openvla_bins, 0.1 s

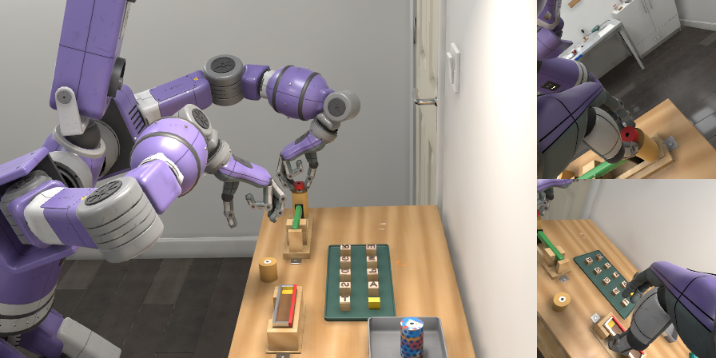R -29 71 1355, 8 92 39, 97 -16 19, 60, tips 15 9 125, 24 84 125, 6 84 125, -10 40 66. L 72 10 1712, 5 91 40, 99 0 -13, 19, tips 15 -30 124, 24 -63 126, 6 -64 126, -10 -43 56. Base. Camera 796, -8 -92 -39

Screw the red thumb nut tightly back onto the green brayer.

128 128 128 128 128 128 159 128 128 128 128 128 128 128 128 128 128 128 128 128 128 128 128 128 128 11 128 132 129 129 126 129 128 127 128 128 128 128 128 128 128
